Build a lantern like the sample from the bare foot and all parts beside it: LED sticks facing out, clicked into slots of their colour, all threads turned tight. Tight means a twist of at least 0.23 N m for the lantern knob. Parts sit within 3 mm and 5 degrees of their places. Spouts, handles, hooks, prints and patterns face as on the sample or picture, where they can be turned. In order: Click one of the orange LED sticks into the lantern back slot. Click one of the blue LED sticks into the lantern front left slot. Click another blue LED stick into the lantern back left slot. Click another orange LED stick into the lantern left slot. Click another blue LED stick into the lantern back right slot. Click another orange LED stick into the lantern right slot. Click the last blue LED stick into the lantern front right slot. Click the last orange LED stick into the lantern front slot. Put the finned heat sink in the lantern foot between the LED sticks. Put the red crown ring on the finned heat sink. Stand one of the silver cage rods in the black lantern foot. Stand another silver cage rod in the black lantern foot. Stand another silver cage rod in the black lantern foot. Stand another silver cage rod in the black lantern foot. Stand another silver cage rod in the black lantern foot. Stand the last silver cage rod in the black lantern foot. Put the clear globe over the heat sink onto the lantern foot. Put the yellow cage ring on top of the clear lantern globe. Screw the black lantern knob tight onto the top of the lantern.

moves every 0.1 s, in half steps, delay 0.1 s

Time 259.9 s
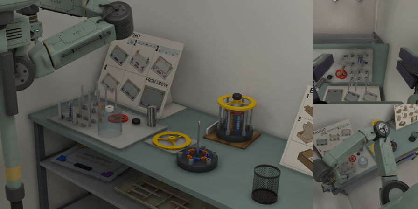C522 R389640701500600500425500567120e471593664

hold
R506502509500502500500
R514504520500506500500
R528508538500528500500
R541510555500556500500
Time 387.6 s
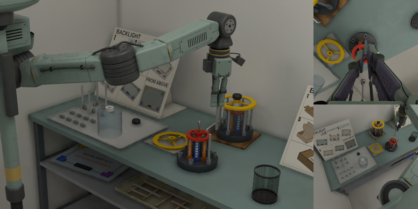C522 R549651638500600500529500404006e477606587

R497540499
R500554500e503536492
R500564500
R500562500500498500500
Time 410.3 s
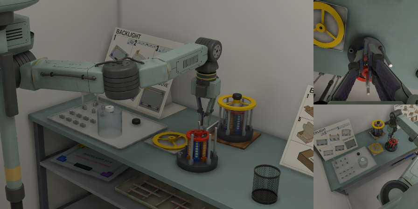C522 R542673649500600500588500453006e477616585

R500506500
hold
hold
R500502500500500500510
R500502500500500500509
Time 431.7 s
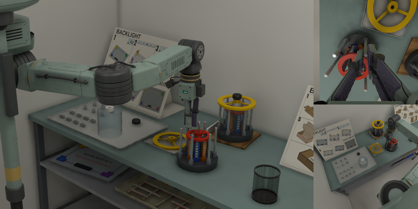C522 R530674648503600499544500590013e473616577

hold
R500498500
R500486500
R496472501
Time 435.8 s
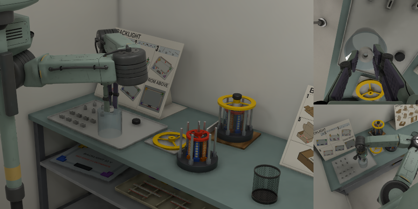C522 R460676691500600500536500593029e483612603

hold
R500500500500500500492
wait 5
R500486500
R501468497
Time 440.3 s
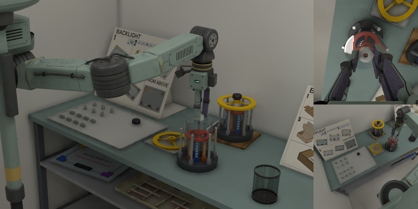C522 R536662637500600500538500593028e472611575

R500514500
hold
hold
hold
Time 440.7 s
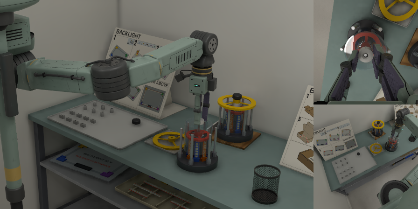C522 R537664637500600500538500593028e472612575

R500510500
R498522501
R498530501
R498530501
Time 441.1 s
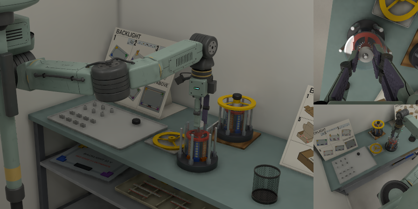C522 R537668637500600500538500592028e472613575

R498524501
R498514501
R499506503
hold
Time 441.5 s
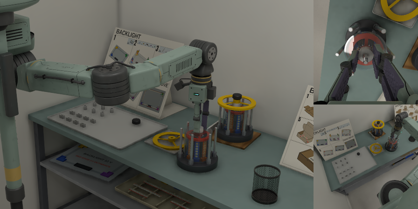C522 R537671637500600500538500592028e472615574

hold
R500500500500500500500
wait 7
R500500500500500500510
R500500500500500500509
hold
hold
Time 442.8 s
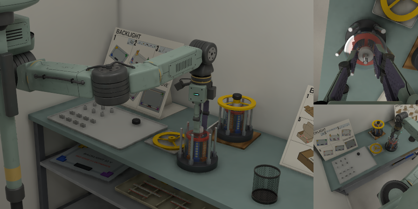C522 R537671637500600500538500592038e472615574

R500498500
R500488500
R497472503
R488450513
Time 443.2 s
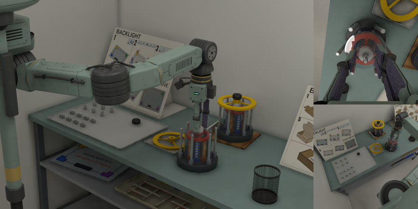C522 R536668638500600500538500592038e471614575

R474444527
R451480551500498500500
R432526572
R424560586500496500500
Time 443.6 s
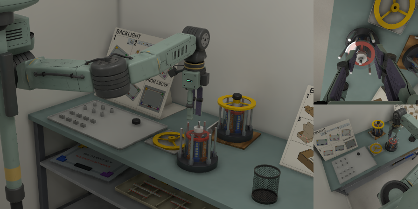C522 R525666649500600500537500593038e472611576

R429568588
R442566587501498502500
R460560584501498502503
R481548576
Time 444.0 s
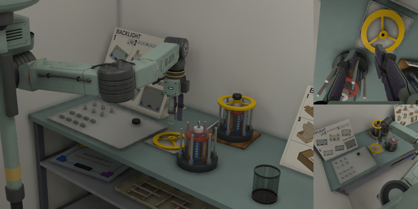C522 R515679667500600500535500594040e477617583

R498536561
R507524545
R509514529
hold
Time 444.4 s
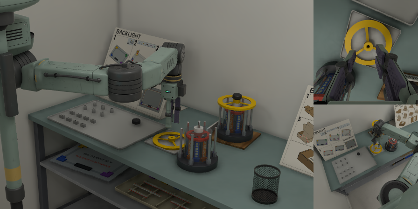C522 R516684675500600500535501594041e480620592

R503500503
hold
hold
R502512499
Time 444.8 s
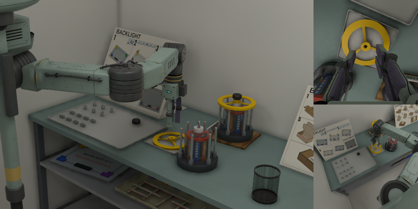C522 R516684675500600500535500594041e480620592

R502524499
R502542499
R500552500
R500552500
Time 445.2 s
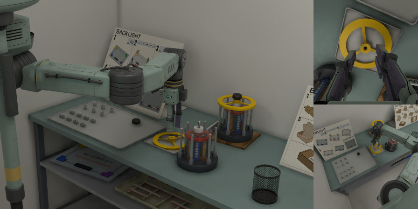C522 R516691675500600500535500594041e480623592

R500542500
R500528500
R500516500
R500508500
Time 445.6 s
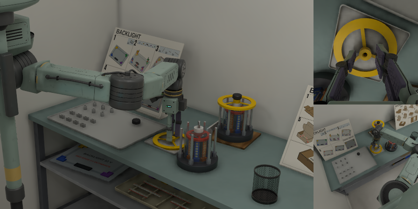C522 R516698675500600500535500594041e480627593

hold
hold
R499500498500498500476
hold
hold
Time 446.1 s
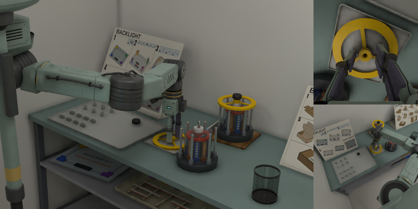C522 R516698675500600500535500594037e480627592

hold
hold
hold
R501500502500500500491
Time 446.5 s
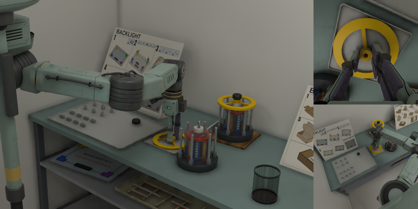C522 R516698675500600500534500594024e480627592

hold
hold
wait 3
R500484500
R500464500e498492494
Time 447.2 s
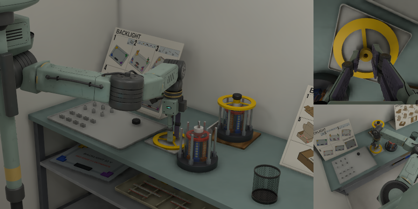C522 R516698675500600500534500594024e480626593

R501430497e500472496
R500404500
R500376500500502500500
R500360500500504500500
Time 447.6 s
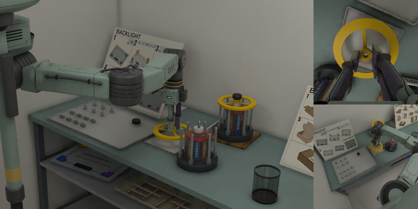C522 R516682675500600500535500594024e480618592

R506360489500508500500
R513376473498512501500
R535416435498514501500
R553462400498516501500
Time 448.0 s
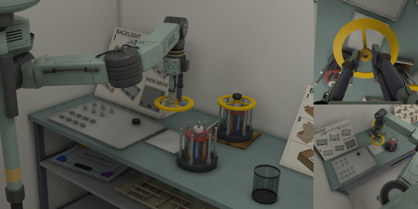C522 R518655671500600500540500591024e478605590

R565502380500516500500
R563518383500514500500
R553522400500510500500
R542518421499508498500
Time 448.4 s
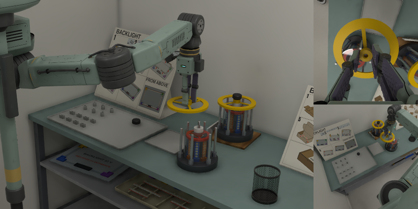C522 R531655648500600500549500587024e473607579

R531514443
R518508465
R509504484498500501500
hold
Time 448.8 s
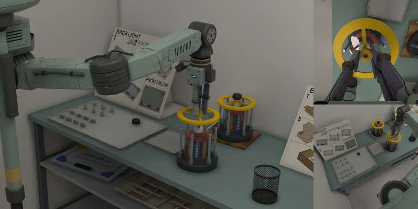C522 R536658637500600500552500585024e471608576

hold
hold
R500508500
R498518501
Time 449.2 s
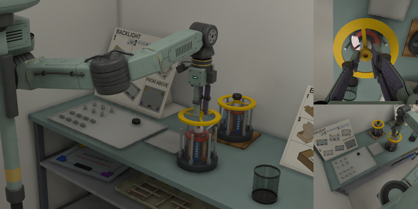C522 R536659637500600499552500585024e471608576

R498522501
R500518500
R502516499
R500514500
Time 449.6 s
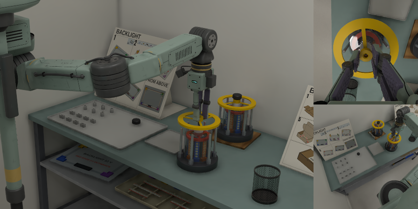C522 R536663637500600499552500585024e471610575

R500508500
hold
R500500500
hold
R500502500
R500512500
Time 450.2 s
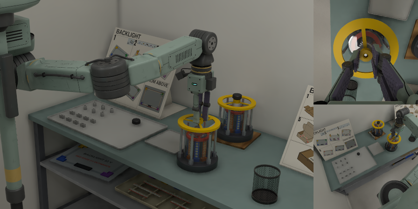C522 R536663637500600499552500585024e471611575

R500520500
R500522500
R498516501
R500508500
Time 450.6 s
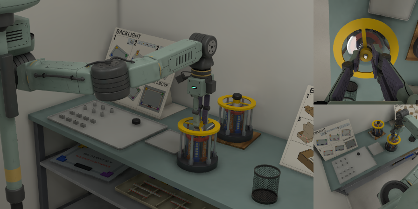C522 R536667637500600499552501585024e471613575

hold
hold
R500502500
R500504500
hold
hold
hold
R500500500
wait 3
R500500500500500500510
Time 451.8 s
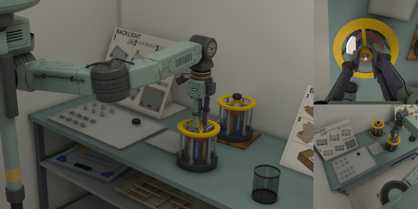C522 R536668637500600499552500585024e471613575

hold
hold
hold
R500496500
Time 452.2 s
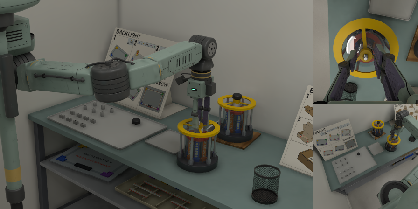C522 R536668637500600499552500585034e471613575

R500486500
R497468508
R485444521
R468444545500498500500
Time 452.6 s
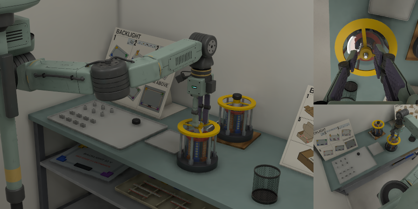C522 R536663638500600500552500585034e471610576

R448476574
R434512599500496500500
R428536606500494500500
R426542607500494500500
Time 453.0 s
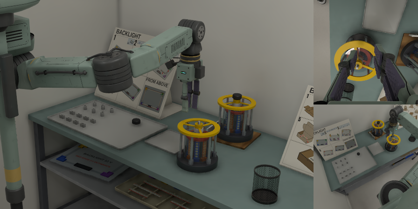C522 R525660654501600499550500587034e474608581

R425542605501494502500
R424544607503494501513
R428544606503494501500
R428542606500494500500
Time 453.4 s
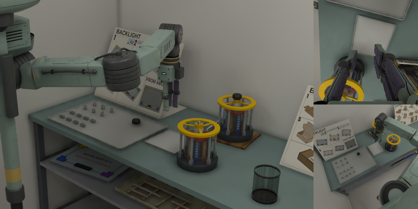C522 R509669676501600500546500589036e480611593

R424542607500494500500
R429542603502494499500
R431540598503496501500
R435536592503496501500
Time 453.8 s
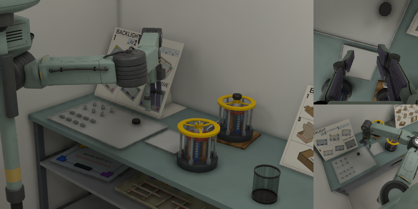C522 R494677698501600499543500590047e485615611

R448530574
R459524559
R473516541
R484508524e501512523
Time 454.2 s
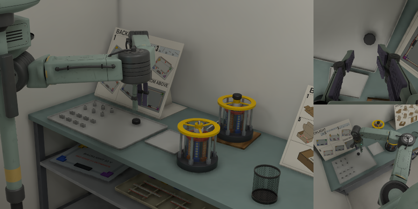C522 R484683712500600500542500591047e485617623

R493504509
hold
hold
hold
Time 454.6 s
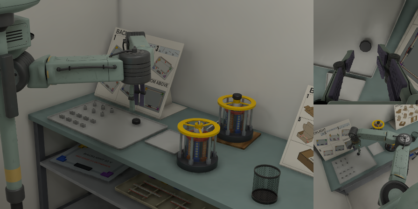C522 R483684714500600500542500591047e486618624

R500510500
R502524499500498500500
R502542499
R502552499
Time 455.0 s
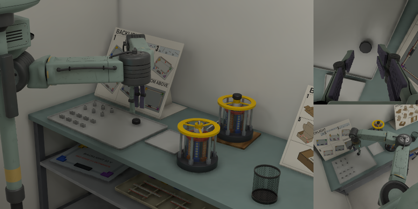C522 R483689714500600500541500591047e486621624

R500552500
R500542500
R500528500
R500518500
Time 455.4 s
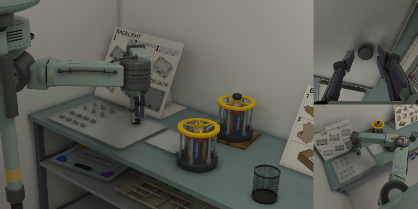C522 R483698714500600500541500591047e486625624

R500508500
hold
hold
R500500500500500500476
hold
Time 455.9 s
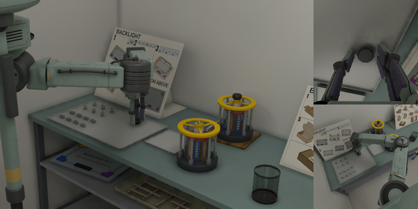C522 R483699714500600500541500591047e486625624

hold
hold
hold
hold
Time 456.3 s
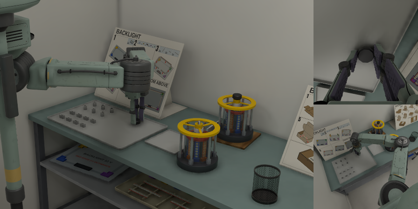C522 R483699714500600500541500591033e486625624

hold
hold
hold
hold
R500486500
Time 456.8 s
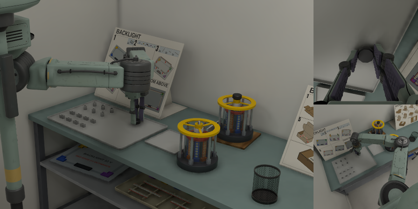C522 R483699714500600500541500591032e486625624

R503468497
R512442482500498500500
R526428462498494501500
R548426432498484501500
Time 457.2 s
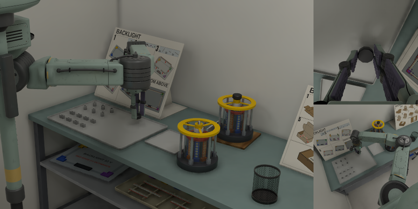C522 R485688710501600500539500592032e486620620

R565438408498474501500
R575446395500468500500e486482404
R574448393500464500500
R574448393498462501500
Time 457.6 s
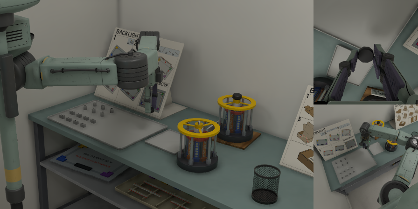C522 R500676690500600501519499598032e483615601

R574448393498462501500
R576448393498464501500
R576448393498464501500
R576448393497462499500
